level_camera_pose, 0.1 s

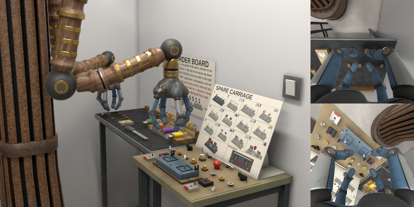R 59 414 1432, 0 100 0, -38 0 92, 78, tips 0 -49 179, 49 0 179, 0 48 179, -48 0 179. L -259 531 2195, 3 100 1, -96 3 29, 44, tips 0 32 179, 32 0 179, 0 -32 179, -32 0 179. Base. Camera 598, 0 23 97, 100 0 0
R515603608500600500462500592078t500500500i500500500m500500500r500500500 L435633799503600501404503529044t500500500i500500500m500500500r500500500 B500500500

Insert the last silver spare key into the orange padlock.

L429633810501600500404501529044
